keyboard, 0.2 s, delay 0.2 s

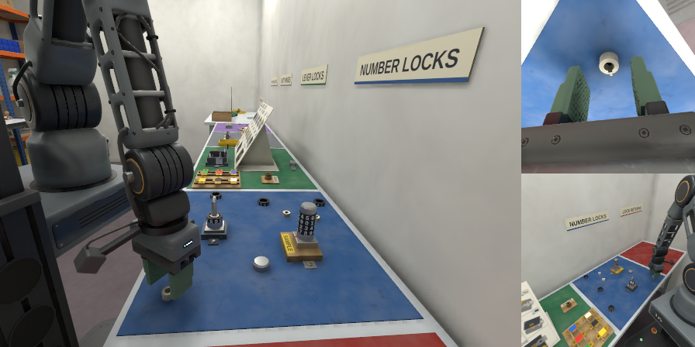R -136 303 331, 0 100 1, -86 0 50, 45. Base. Camera 338, 2 32 95, 100 -5 0

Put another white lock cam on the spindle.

> a3 f12 s3 q1 x17
